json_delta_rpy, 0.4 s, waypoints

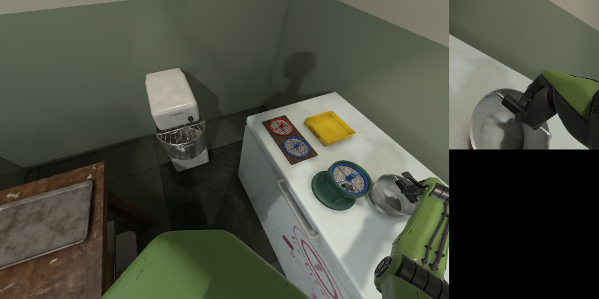R 718 -375 119, 23 1 -97, 83 -52 20, 11, tips 15 30 125, 20 58 126, 4 55 125, -13 51 122. Base. Camera 108 43 735, 45 34 -83, 60 -80 0

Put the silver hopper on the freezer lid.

{"arm": {"position": {"x": -0.3, "y": 0.6, "z": -0.6}, "rotation": {"roll": 0.0, "pitch": 0.0, "yaw": -0.1}, "grip": 0.13, "thumb": {"thumb_x": -0.2, "thumb_y": -2.0, "thumb_z": -0.1}, "index": {"index_x": 0.0, "index_y": 2.2, "index_z": 0.1}, "middle": {"middle_x": 0.0, "middle_y": 2.1, "middle_z": 0.0}, "ring": {"ring_x": 0.1, "ring_y": 1.2, "ring_z": 0.0}}, "base": {"forward": 0.1, "left": 0.0, "turn_left": 0.0}}
